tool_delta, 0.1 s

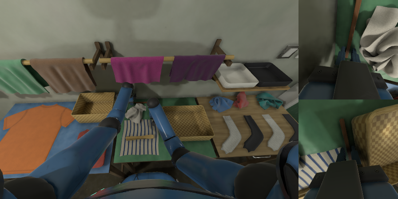R 72 767 410, 22 98 3, 98 -22 0, 21. L -145 768 579, 0 99 15, 4 15 -99, 21. Base. Head -3 52. Camera 1565, 0 78 62, 100 0 0

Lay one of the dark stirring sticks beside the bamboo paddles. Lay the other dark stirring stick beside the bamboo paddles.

R500500500500500500479 L500500500500500500479 B500500500
